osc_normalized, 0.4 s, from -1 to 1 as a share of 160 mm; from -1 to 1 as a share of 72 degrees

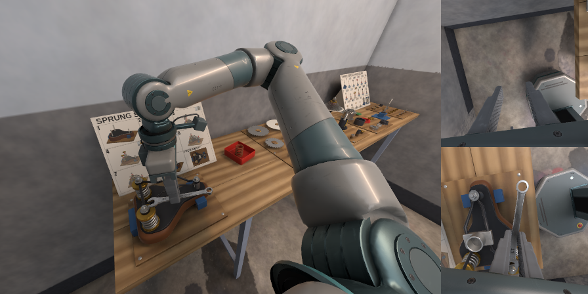R 412 -127 144, -1 0 -100, -91 42 0, 13. L 543 278 183, 0 0 -100, -14 -99 0, 44. Base. Head -38 35. Camera 125 -54 487, 64 -51 -57, -62 -79 0

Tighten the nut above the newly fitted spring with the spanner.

[0.000, -0.002, -0.011, 0.000, 0.000, 0.000, 1.00, 0.000, 0.000, 0.000, 0.000, 0.000, 0.000, 0.31, 0.000, 0.000, 0.000, 0.000, 0.000]
